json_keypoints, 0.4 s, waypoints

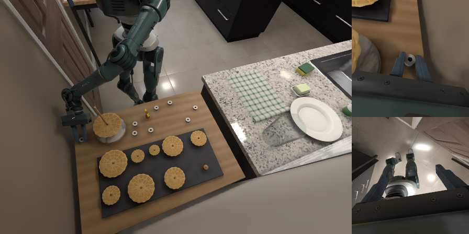R 234 -169 364, 0 0 -100, 0 -100 0, 110. L 663 153 20, 61 46 -64, 60 -80 -1, 24. Base. Camera 709 637 758, -45 -17 -88, -47 88 7
{"right": {"points": [233.6, -168.6, 484.0, 233.9, -103.6, 364.0, 233.5, -233.6, 364.0]}, "left": {"points": [589.5, 97.5, 96.9, 676.0, 135.5, 19.5, 649.3, 171.0, 19.9]}, "base": [0.0, 0.0, 0.000]}

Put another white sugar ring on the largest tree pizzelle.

{"right": {"points": [234.3, -168.5, 483.5, 234.5, -103.5, 363.6, 234.1, -233.5, 363.5]}, "left": {"points": [547.2, 122.7, 242.6, 635.6, 154.4, 165.2, 614.1, 189.0, 165.5]}, "base": [-0.1, 0.0, 0.000]}
